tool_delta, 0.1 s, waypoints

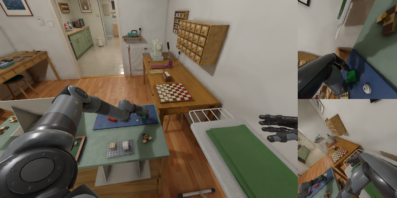R 366 286 230, -78 47 41, 57 25 78, 96, tips 17 -13 122, 29 106 124, 6 107 125, -18 107 121. L -37 650 648, 9 87 48, -99 12 -3, 13, tips 14 -25 123, 25 -65 124, 6 -44 68, -13 -40 60. Camera 683, 0 60 80, 100 0 0

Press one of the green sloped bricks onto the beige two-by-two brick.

R500500499500500500500 L490499477500500500488t506472491i498529487m500500497r500499498
